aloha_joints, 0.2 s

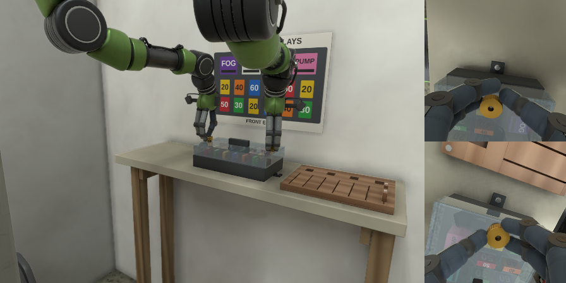R joints -11 15 72 10 -52 163, 596 -110 938, -6 -3 -100, -91 -40 7, 14, tips 0 -15 144, 12 15 145, -12 16 146. L joints -14 15 72 -13 -53 -160, 596 122 937, -7 3 -100, 100 4 -7, 7, tips 0 13 144, 12 -3 143, -12 -20 146. Torso joints 834. Base. Camera -152 -390 1118, 82 53 -22, 55 -84 1
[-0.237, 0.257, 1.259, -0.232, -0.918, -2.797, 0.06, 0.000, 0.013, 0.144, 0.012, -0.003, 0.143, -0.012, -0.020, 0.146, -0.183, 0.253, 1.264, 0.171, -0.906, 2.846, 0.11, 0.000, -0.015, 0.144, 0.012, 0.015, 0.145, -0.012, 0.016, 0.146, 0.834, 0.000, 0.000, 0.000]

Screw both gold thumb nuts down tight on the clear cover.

[-0.247, 0.259, 1.256, -0.191, -0.903, -2.816, 0.00, 0.000, 0.005, 0.141, 0.012, -0.004, 0.143, -0.012, -0.007, 0.143, -0.188, 0.252, 1.267, 0.151, -0.902, 2.885, 0.00, 0.000, 0.001, 0.137, 0.012, 0.001, 0.140, -0.012, -0.001, 0.139, 0.834, 0.000, 0.000, 0.000]
